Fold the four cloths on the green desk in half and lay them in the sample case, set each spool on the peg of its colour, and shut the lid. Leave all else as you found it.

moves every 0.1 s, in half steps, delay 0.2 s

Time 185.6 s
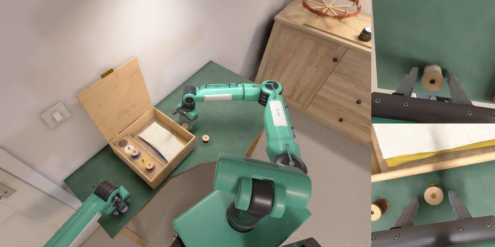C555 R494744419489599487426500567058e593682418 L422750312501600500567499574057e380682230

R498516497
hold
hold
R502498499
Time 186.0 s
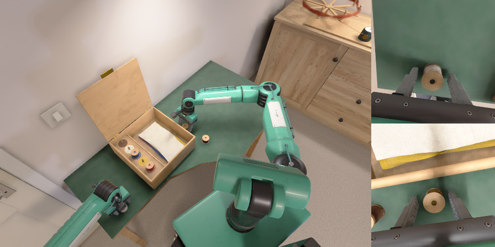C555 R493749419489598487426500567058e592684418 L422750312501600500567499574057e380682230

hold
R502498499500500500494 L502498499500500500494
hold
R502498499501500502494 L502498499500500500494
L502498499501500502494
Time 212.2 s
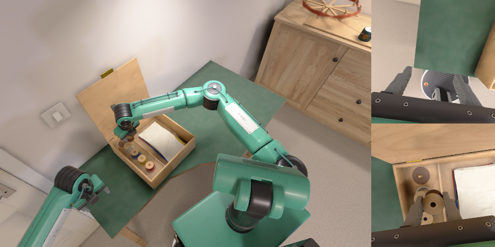C555 R422718387485598513564500577037e521664398 L410706307500600500567500574080e382670222

R470500505
R477500505501502502500
R484500505
R492500503500502500500
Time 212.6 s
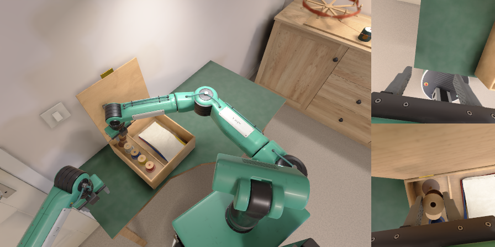C555 R413719389484598514566500575037e515666393 L410706307500600500567500574080e382670222

hold
R503498501
hold
hold
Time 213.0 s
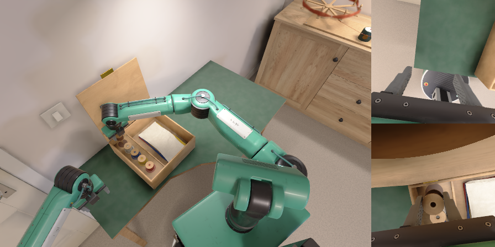C555 R412719389485598514567500574037e514666392 L410706307500600500567500574080e382670222

hold
L503498498
hold
hold
R504496499
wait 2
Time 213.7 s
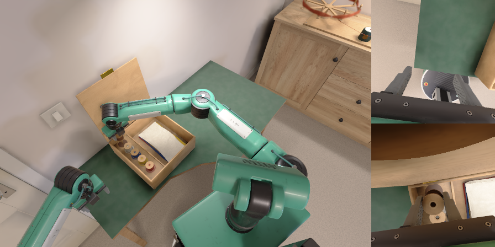C555 R412719389485598514567500574037e514666392 L410706307500600500567500574080e382670222

hold
R502500499
R502504499
R503506498
R503508498
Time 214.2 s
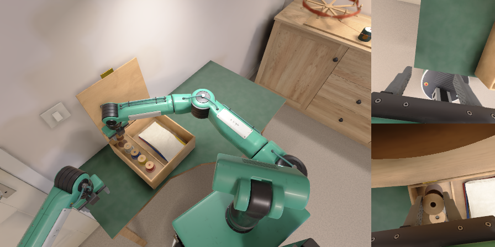C555 R412720389485598514567500574037e514666392 L410706307500600500567500574080e382670222

R503510498e495502496
R502512499
R502512499
R503514498
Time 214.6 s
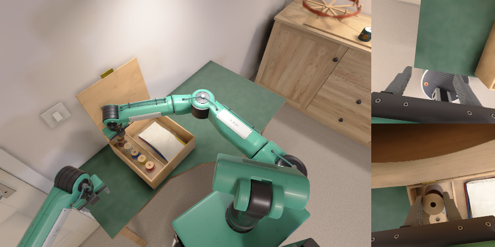C555 R412723389485598514567500574037e514667392 L410706307500600500567500574080e382670222

R504512499
R503510501
R503512501
R502512499
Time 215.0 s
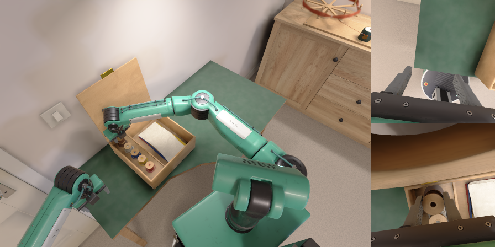C555 R412726389485598514567500574037e514669392 L410706307500600500567500574080e382670222

R503512498
R503512498
R504512499
R503512501
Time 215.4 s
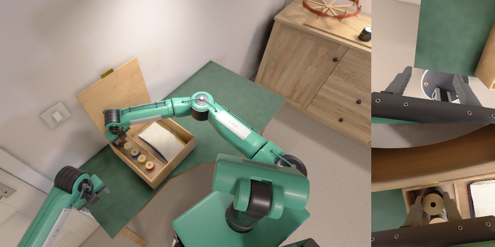C555 R412729389485598514567500574037e513671392 L410706307500600500567500574080e382670222

R502510499
R502508499
R504506499
R504504499
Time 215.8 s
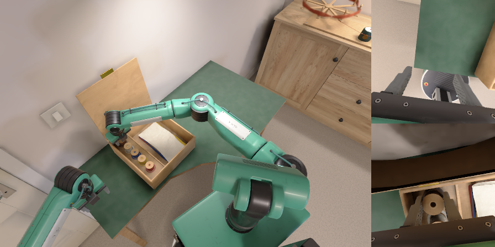C555 R412732389485598514567500574037e513672392 L410706307500600500567500574080e382670222

hold
hold
R504500499500500500511
R504498499
hold
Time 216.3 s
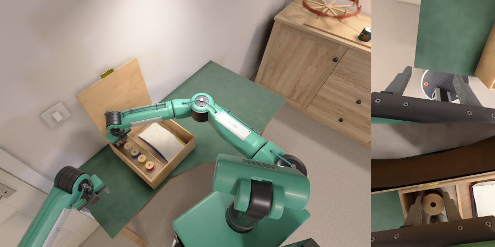C555 R412732389484598514567500574038e514673392 L410706307500600500567500574080e382670222

R502496499
R502496499
R502494499
R503488501
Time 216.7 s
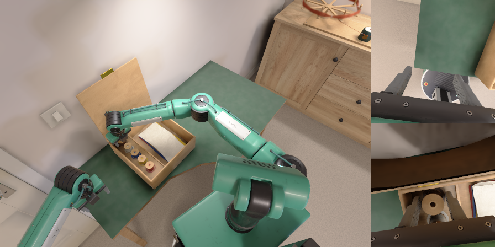C555 R412732389484598514567500574048e513673392 L410706307500600500567500574080e382670222

R504478499
R504466499
R502458499e497478495
R506462498e498476497
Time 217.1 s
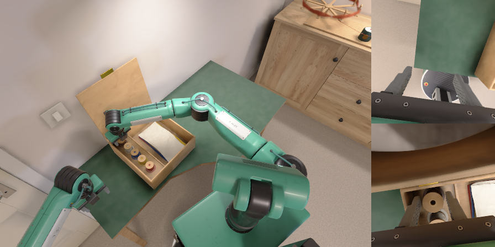C555 R412728389484598514567500574048e514671392 L410706307500600500567500574080e382670222

R513470494500500500503
R520464494
R525454491500500500505 L503496501
R531450489
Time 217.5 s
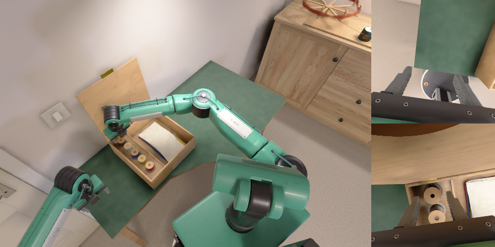C555 R414720388484598514567500574051e516665393 L410706307500600500567500574080e382670222

R536450489500500500506
R538450489501500502500
R541450490501500502505e530470516
R542452487e530468514
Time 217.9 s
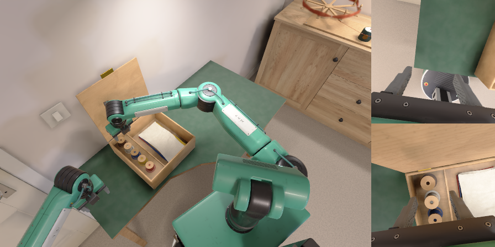C555 R422708386484598515567500574066e522659397 L410706307500600500567500574080e382670222

R542454487501500502506
R546456489
R547456491500500500505
R547460488500500500500
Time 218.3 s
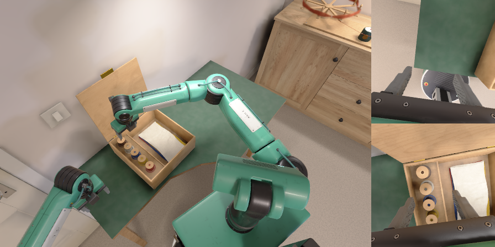C555 R430699383483597516567500574073e530653401 L410706307500600500567500574080e382670222

R547464488501500502503
R538472492
R526482495
R512490497
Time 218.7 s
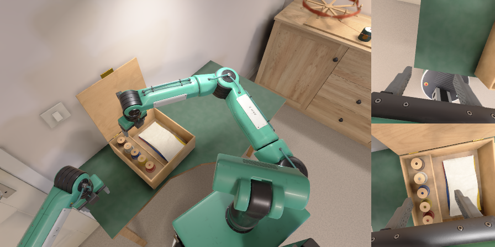C555 R439692381482597516567500574081e537649404 L410706307500600500567500574080e382670222

hold
hold
hold
R504492502501500502500
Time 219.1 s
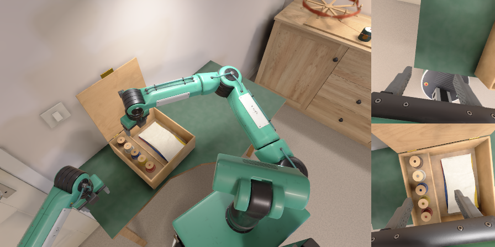C555 R441691381482597516567500574081e538648405 L410706307500600500567500574080e382670222

R503480505504500502500
R500466512506500506500
R499454517508500509500e509474496
R498444523509500511500
R495438525510500512503
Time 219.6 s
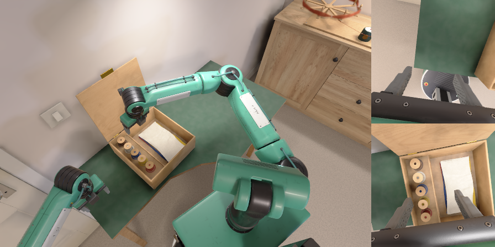C555 R440686383479596519567500574081e540644404 L410706307500600500567500574080e382670222

R493438526512500514500
R493436529512500514503
R491438530510500512500
R488440529512500511500e505474490
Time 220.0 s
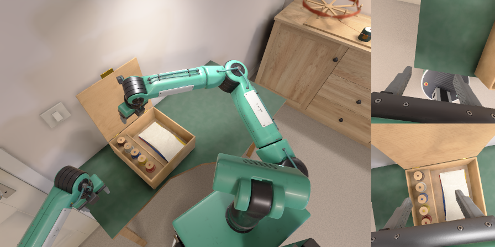C555 R439672389470592527567500574085e543639403 L410706307500600500567500574080e382670221

R488442529512500511500
R488440529510500512500
R486442533510500512500
R484444534510500512500
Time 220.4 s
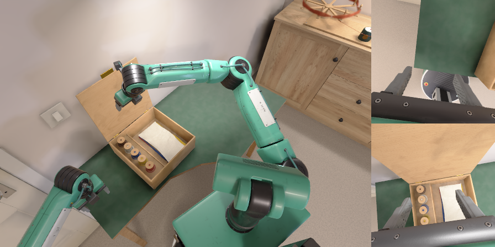C555 R435658396461585535567500574085e544634401 L410706307500600500567500574080e382670221

R481446534510500512500
R480446535510500512500e491482487
R476446537509500511500
R476448537509500511500
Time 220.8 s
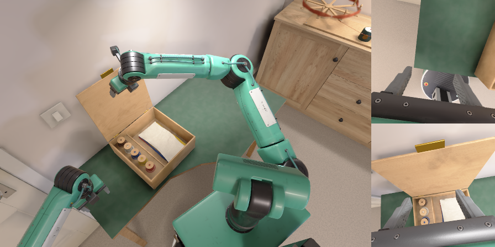C555 R431647403455580540567500574085e543630399 L410706307500600500567500574080e382670222

R478454536509500511500
R482462531508500509500
R485472522507500507500
R493480514
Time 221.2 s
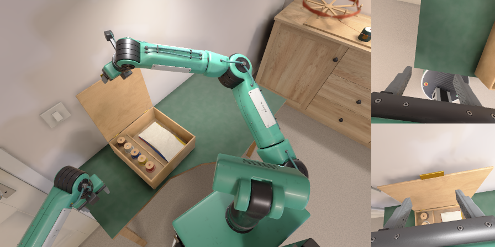C555 R424636412449573546567500575085e540628397 L410706307500600500567500574080e382670222

hold
R503496501
hold
hold
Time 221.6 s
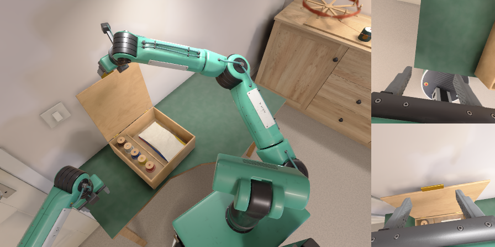C555 R423634414448571547567500575085e539628396 L410706307500600500567500574080e382670222

R500500500
R496502505499500498500
R491506508497500495500
R486510512494500494497
R486512512494500494500
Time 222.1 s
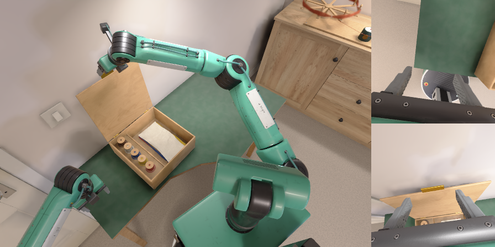C555 R421635415449573546567500575085e537629395 L410706307500600500567500574080e382670222

R488514510494500494500
R489516512494502494500
R489516512494500494500
R490516511497500495500
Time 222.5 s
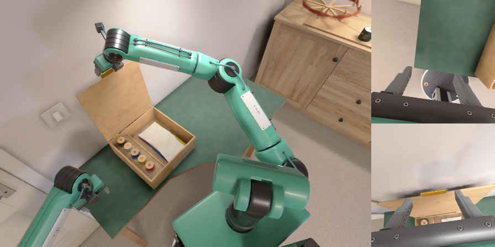C555 R418638418453577543567500574082e531631392 L410706307500600500567500574080e382670222

R492516510497500495497
R492518510
R491520508
R492520510
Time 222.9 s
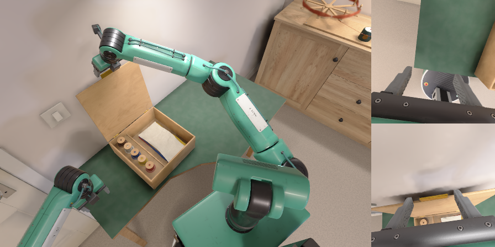C555 R414643421456580540567500574079e526633390 L410706307500600500567500574080e382670222

R494518509e492508498
R499514506
R501508502500500500497
hold
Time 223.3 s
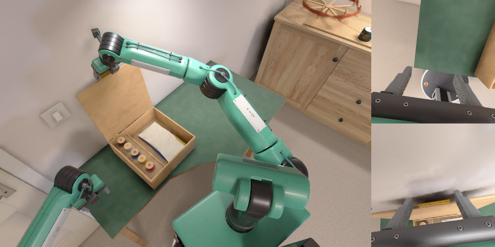C555 R413647423455580540567500574079e525635390 L410706307500600500567500574080e382670222

R502500499
hold
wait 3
R504498499501500502460
R504498499501500502460
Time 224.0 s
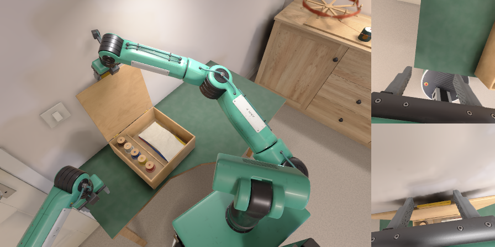C555 R412647423456580540567500574076e524635390 L410706307500600500567500574080e382670221

R504498499500500500460
R503498498500500500490
R503498498500500500490
R503498498500500500490
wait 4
R507496496
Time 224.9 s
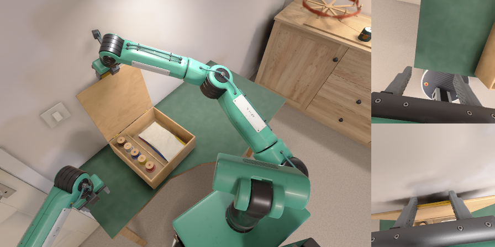C555 R412647423455580541567500574060e525635391 L410706307500600500567500574080e382670221

R513496494
R520494487
R526494481501500502500
R533494474
R538494470501500502500
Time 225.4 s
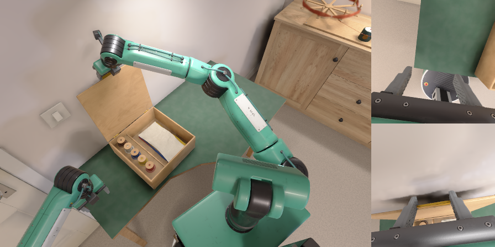C555 R415647420454579541567500574060e529634393 L410706307500600500567500574080e382670221

R540494467
R544496464501500502500e539490515
R544498464e542488513
R545500463501500502500
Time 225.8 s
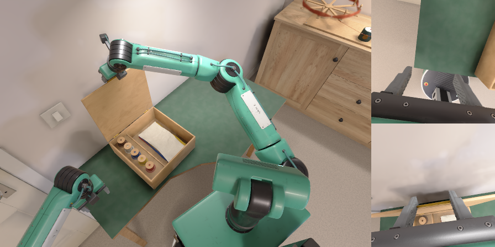C555 R422647414453578542567500574060e538633398 L410706307500600500567500574080e382670221

R544500464501500502500
R544502464501500502500
R545504463500500500500
R544506462500500500500
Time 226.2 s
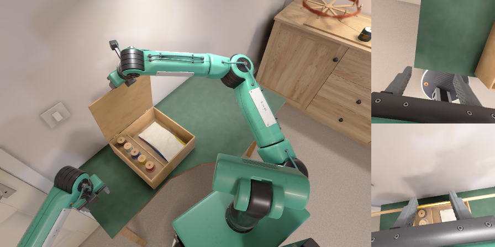C555 R432648405451575544567500574060e547631402 L410706307500600500567500574080e382670221

R544508462501500502500
R542510463501500502500e526496507
R542512465500500500500e525494505
R542514463500500500500
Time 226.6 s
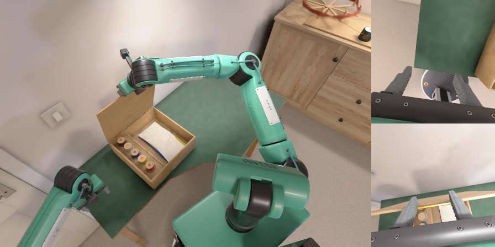C555 R440650398449572546567500574060e554631404 L410706307500600500567500574080e382670221

R544516464500500500500
R542516465500500500500
R539516468500500500500
R535516470500500500500
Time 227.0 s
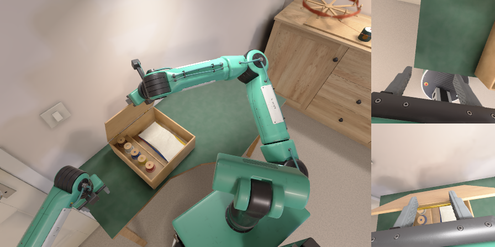C555 R448655391447571547567500574060e560631406 L410706307500600500567500574080e382670221

R530514473 L504498499500500500500
R526510478499500498500
R520506482
R514502488499500498500
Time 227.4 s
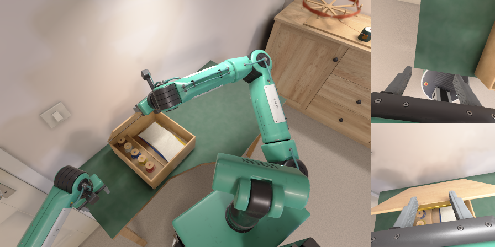C555 R453659386446569548567500574060e563632407 L410706307500600500567500574080e382670222

L503496498
R507494496
hold
hold
